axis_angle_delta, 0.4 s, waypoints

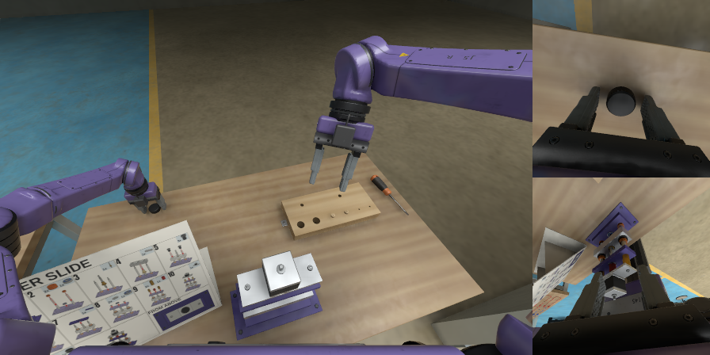R 392 -128 376, -48 16 -86, -32 -95 0, 50. L 551 440 15, 0 0 -100, 23 -97 0, 62. Base. Head 0 50. Camera 127 0 701, 64 0 -77, 0 -100 0

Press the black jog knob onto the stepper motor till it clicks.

right position: 0.0 0.0 0.0
left position: -0.1 -0.2 0.5; rotation: 0.15 -0.91 -0.38 0.1; gripper: 2.8
base: 0.0 0.0 0.0
